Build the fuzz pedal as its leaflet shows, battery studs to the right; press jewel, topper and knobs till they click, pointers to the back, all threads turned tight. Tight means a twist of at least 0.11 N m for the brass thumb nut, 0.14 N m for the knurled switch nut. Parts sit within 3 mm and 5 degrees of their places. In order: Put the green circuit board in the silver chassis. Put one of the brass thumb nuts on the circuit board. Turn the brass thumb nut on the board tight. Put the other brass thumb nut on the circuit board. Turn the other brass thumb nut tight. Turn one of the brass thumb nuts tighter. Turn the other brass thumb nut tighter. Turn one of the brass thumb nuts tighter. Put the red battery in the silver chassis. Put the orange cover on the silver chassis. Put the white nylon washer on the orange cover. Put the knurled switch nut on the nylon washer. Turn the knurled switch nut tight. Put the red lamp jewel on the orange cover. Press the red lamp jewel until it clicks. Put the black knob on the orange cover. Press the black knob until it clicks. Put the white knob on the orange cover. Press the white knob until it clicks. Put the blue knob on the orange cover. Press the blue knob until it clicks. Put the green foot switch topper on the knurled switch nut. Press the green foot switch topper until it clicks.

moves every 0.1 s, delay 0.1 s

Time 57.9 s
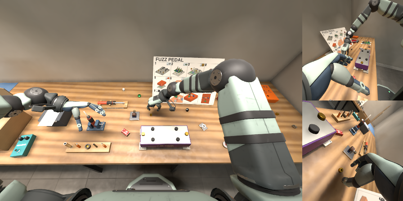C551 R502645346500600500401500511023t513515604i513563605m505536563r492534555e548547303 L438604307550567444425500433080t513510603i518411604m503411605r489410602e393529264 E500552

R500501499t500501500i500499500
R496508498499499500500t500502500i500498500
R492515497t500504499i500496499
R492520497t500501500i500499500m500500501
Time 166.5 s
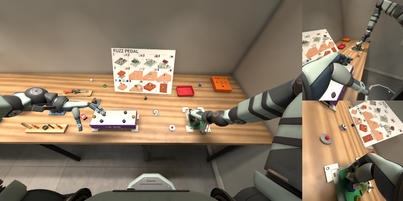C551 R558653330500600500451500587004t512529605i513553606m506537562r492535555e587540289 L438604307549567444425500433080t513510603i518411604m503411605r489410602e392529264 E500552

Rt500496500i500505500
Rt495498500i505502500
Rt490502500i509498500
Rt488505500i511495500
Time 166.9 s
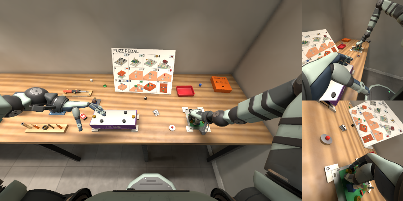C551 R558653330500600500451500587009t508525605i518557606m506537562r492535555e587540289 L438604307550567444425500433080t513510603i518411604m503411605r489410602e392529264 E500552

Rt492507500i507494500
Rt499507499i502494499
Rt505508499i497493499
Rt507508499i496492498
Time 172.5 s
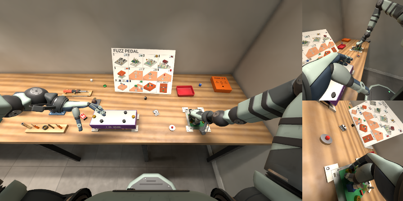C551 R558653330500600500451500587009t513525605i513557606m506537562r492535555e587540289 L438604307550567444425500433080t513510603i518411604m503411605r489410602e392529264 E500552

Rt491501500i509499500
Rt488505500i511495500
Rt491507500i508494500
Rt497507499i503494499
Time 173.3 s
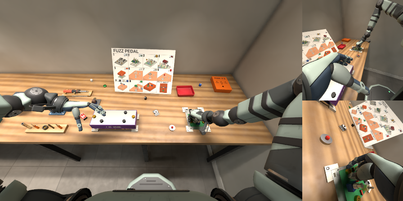C551 R558653330500600500451500587000t503533604i522548606m506537562r492535555e587540289 L438604307549567444425500433080t513510603i518411604m503411605r489410602e392529264 E500552

Rt507503499i497497498
hold
Rt508504498i496497498
Rt508505498i496496498
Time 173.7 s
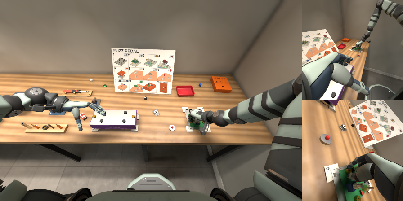C551 R558653330500600500451500587000t505531604i519550605m506537562r492535555e587540289 L438604307550567444425500433080t513510603i518411604m503411605r489410602e392529264 E500552

Rt508505498i495496498
Rt508506498i496495499
hold
Rt504500500i499501500
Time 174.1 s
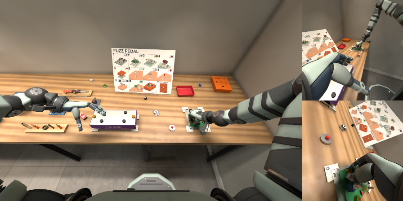C551 R558653330500600500451500587003t512529604i513553606m506537562r492535555e587540289 L438604307550567444425500433080t513510603i518411604m503411605r489410602e392529264 E500552

Rt502497500i499504500
Rt501496500i499505500
Rt498497500i502503500
Rt493499500i507501500
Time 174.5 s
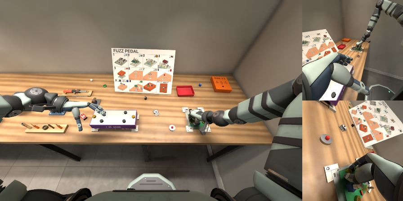C551 R558653330500600500451500587009t513525605i513557606m506537562r492535555e587540289 L438604307550567444425500433080t513510603i518411604m503411605r489410602e392529264 E500552

Rt489503500i511497500
Rt489506500i510495500
Rt494507500i505494500
Rt501508499i500493499
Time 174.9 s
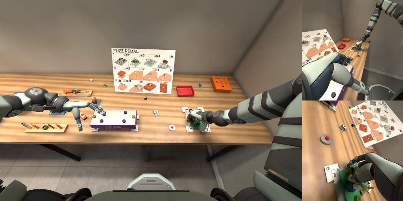C551 R558653330500600500451500587003t500529605i525553606m506537562r492535555e587540289 L438604307550567444425500433080t513510603i518411604m503411605r489410602e392529264 E500552

Rt506508499i496492498
Rt507507499i496492498
Rt507504499i497496499
Rt507503499i497497499
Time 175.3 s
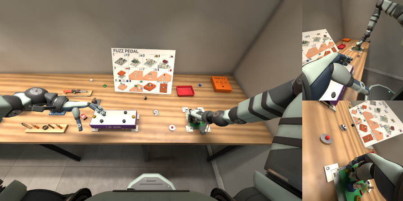C551 R558653330500600500451500587000t503533604i522548605m506537562r492535555e587540289 L438604307549567444425500433080t513510603i518411604m503411605r489410602e392529264 E500552

Rt507503499i496497499
Rt507503499
Rt508504498i496497498
Rt509505498i496496498
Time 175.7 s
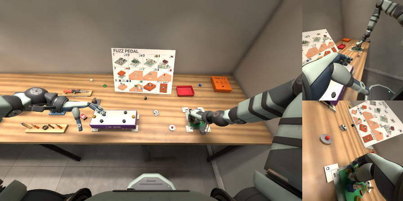C551 R558653330500600500451500587001t506530604i518550606m506537562r492535555e587540289 L438604307550567444425500433080t513510603i518411604m503411605r489410602e392529264 E500552

Ri496495498
Rt507507498i497495498
Rt506507498
Rt503498500i498503500
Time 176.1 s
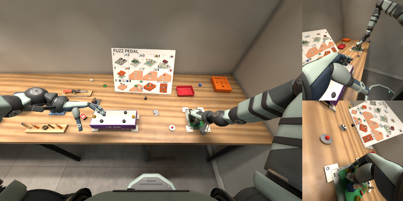C551 R558653330500600500451500587004t512529604i513553605m506537562r492535555e587540289 L438604307549567444425500433080t513510603i518411604m503411605r489410602e392529264 E500552

Rt502495500i499505500
Rt500496500i500505500
Rt495498500i505502500
Rt490502500i510498500
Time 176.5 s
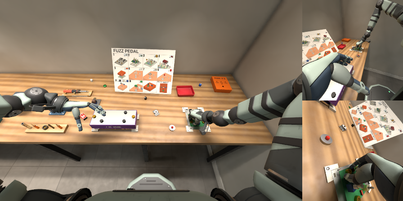C551 R558653330500600500451500587010t510525604i516557605m506537562r492535555e587540289 L438604307550567444425500433080t513510603i518411604m503411605r489410602e392529264 E500552

R501500499t488505500i511495500
Rt492507500i507494500
Rt498507500i501494500
Rt504508499i497493499
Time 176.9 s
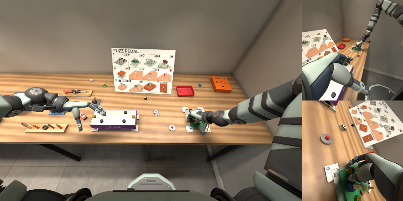C551 R558653330500600500451500587001t501530605i524551606m506537562r492535555e587540289 L438604307550567444425500433080t513510603i518411604m503411605r489410602e392529264 E500552

Rt507508499i496492498
Rt507504500i497495499
Rt506503500
Rt507503499i497497499
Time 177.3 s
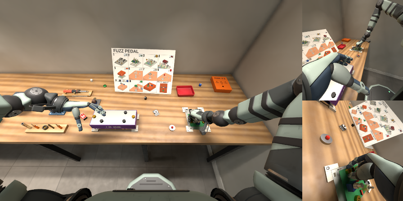C551 R559653330500600500451500587000t504533605i522549606m506537562r492535555e587540289 L438604307550567444425500433080t513510603i518411604m503411605r489410602e392529264 E500552

Ri496497498
Rt508504498i496497498
Rt508504498i495496498
Rt508505498
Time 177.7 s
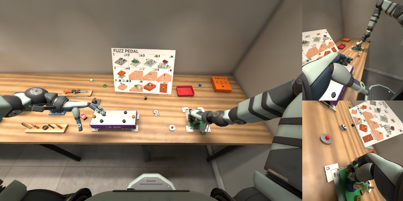C551 R558653330500600500451500587002t508530604i516552606m506537562r492535555e587540289 L438604307550567444425500433080t513510603i518411604m503411605r489410602e392529264 E500552

Rt507506498i496494498
Rt506507498
Rt503499500i498501500
Rt502496500i499504500
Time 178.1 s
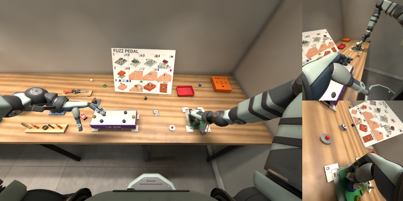C551 R558653330500600500451500587005t512528605i513554606m506537562r492535555e587540289 L438604307550567444425500433080t513510603i518411604m503411605r489410602e392529264 E500552

Ri500505500
Rt497497500i503503500
Rt492500500i508500500
Rt489504500i511496500
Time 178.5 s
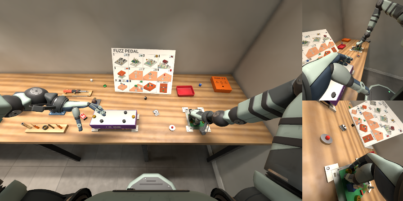C551 R559653330500600500451500587009t508525605i518556606m506537562r492535555e587540289 L438604307549567444425500433080t513510603i518411604m503411605r489410602e392529264 E500552

Rt490506500i510495500
Rt496507500i504494500
Rt502508499i498493499
Rt506508499i495492498
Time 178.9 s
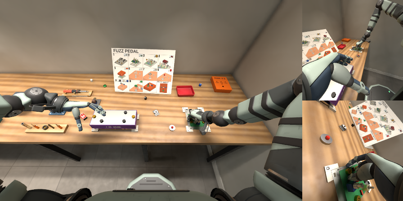C551 R559653330500600500451500587000t502532605i524550606m506537562r492535555e587540289 L438604307550567444425500433080t513510603i518411604m503411605r489410602e392529264 E500552

Rt507505499
Ri497496499
Rt506503499
Rt507503499i497497499
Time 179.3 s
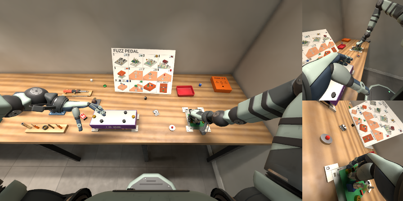C551 R559653330500600500451500587000t504533604i521549606m506537562r492535555e587540289 L438604307550567444425500433080t513510603i518411604m503411605r489410602e392529264 E500552

Ri496496498
Rt508504498i495496498
Rt508505498i495496498
Rt508506498i496495498
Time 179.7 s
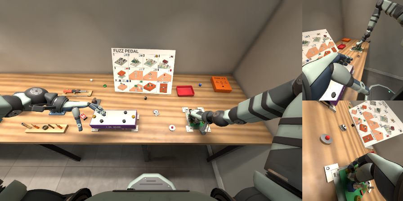C551 R558653330500600500451500587002t508530604i516552606m506537562r492535555e587540289 L438604307550567444425500433080t513510603i518411604m503411605r489410602e392529264 E500552

hold
Rt503500500i498500500
Rt502497500i499503500
Rt502495500i499505500
